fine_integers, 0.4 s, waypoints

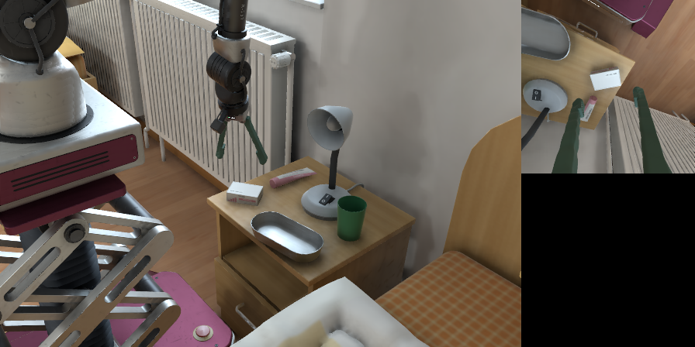R 499 84 575, 22 15 -96, -59 81 -1, 96. Camera -160 -834 1232, 52 67 -53, 79 -62 0
49911,8437,57532,-8974,27389,1123,9600

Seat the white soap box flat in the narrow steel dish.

50199,8516,48669,-8960,27405,1135,9600
